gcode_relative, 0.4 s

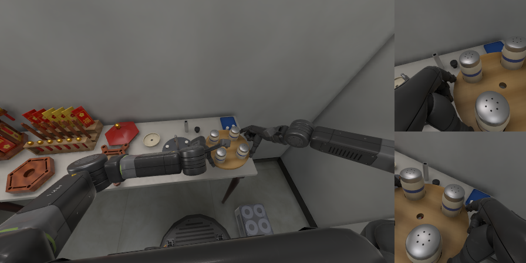R 407 -256 126, -7 40 -91, 99 15 -1, 75, tips 14 -13 123, 14 112 121, 6 44 75, -10 40 66, -22 39 60. L 382 -89 125, 8 -39 -92, -98 -18 -1, 73, tips 15 13 123, 15 -106 123, 6 -44 75, -10 -40 66, -22 -39 60. Base. Head -6 50. Camera 73 -11 654, 63 -6 -78, -10 -99 0

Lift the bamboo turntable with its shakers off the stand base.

T1 G91 G1 X-19.5 Y-54.1 Z-50.5 A0.0 B0.0 C0.0 S60.8
T2 G91 G1 X-19.8 Y-52.8 Z-51.1 A0.0 B0.0 C0.0 S58.3
T2 M100 (thumb) 1.2 0.0 -0.5
T2 M100 (index) 0.0 1.6 0.3
